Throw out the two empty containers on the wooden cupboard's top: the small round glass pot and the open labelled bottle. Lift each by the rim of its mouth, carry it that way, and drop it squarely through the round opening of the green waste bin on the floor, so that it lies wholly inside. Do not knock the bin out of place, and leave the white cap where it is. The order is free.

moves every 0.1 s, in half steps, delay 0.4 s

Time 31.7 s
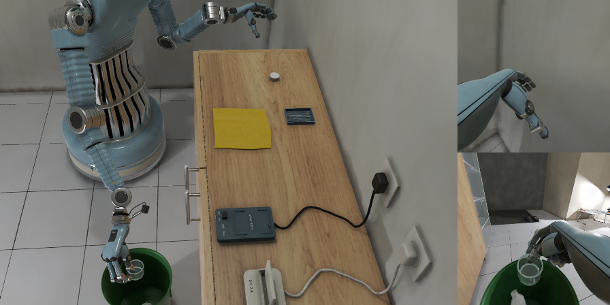C549 R433841413551581471459493409001t516577626i525594627m507596627r491565557l478562551e390770515 L544759647570564467448513416108t516477626i525345627m507345627r489344622l472344603e446786661

R498442499t500479500i499524499m500524500r500500505l501500504
R498426499t500494500m500510500r499501505l501501504
R501416498i500505499r500500503l501500502e453496491
R503412500500500500500r500500503l501500502e460490486
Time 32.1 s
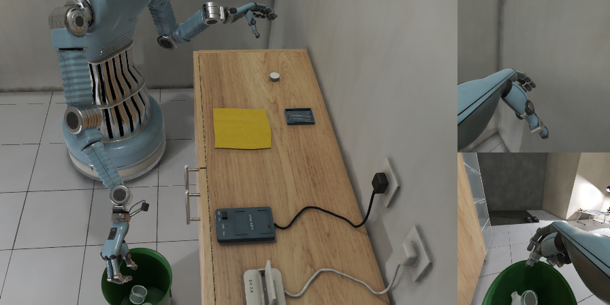C549 R433836413551581471459493409052t516552628i526619629m507622628r491564562l479561555e384772517 L544759647570564467448513416108t516477626i525345627m507345627r489344622l472344603e446786661

R503414500i500501500l501500502e470488487
R501424498r500500502l501500502e480488487
R500438497500502500500r500500502e487488487
R500456497
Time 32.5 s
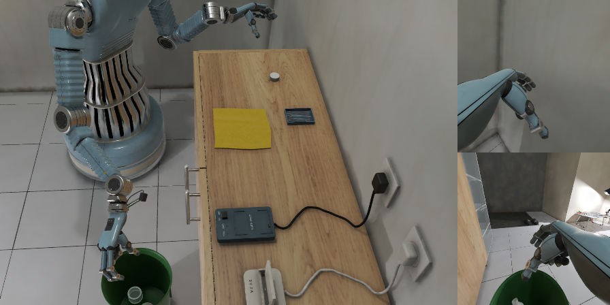C549 R433820412551581470459493409081t516540628i525637627m507638628r491564569l479561560e374772516 L544759647570564467448513416108t516477626i525345627m507345627r489344622l472344603e446787661

R501470498
R501484498
hold
hold
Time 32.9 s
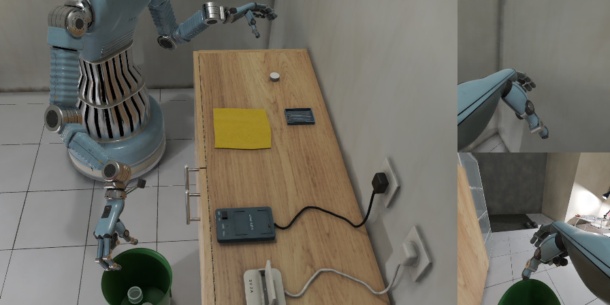C549 R433805412551581470458493410081t516540628i525638627m507638628r491563571l479561562e371770513 L544759647570564467448513416108t516477626i525345627m507345627r489344622l472344603e446786661

hold
hold
hold
hold
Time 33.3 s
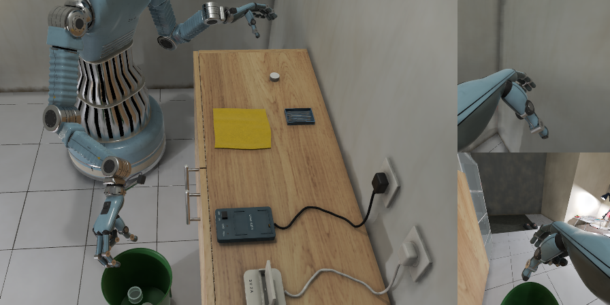C549 R433802412551581470458493410081t516540628i525638627m507638628r491563571l480561563e371769513 L544759647570564467448513416108t516477626i525345627m507345627r489344622l472344603e446787661

hold
hold
hold
hold
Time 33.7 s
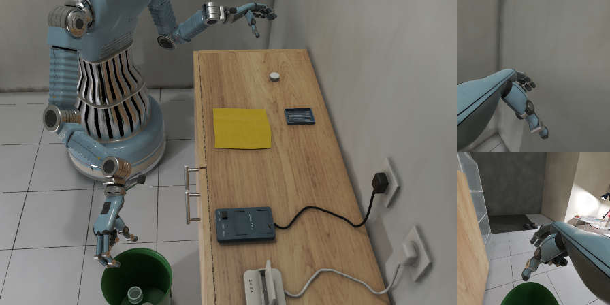C549 R433802412551581470458493410081t516540628i525638627m507638628r491563571l480561563e371769513 L544759647570564467448513416108t516477626i525345627m507345627r489344622l472344603e446786661

hold
hold
hold
hold
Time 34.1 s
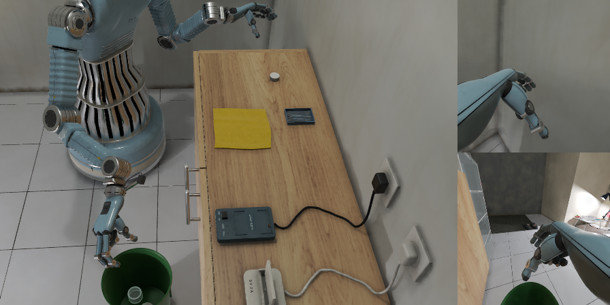C549 R433802412551581470458493410081t516540628i525638627m507638628r491563571l480561563e371769513 L544759647570564467448513416108t516477626i525345627m507345627r489344622l472344603e446786661

done
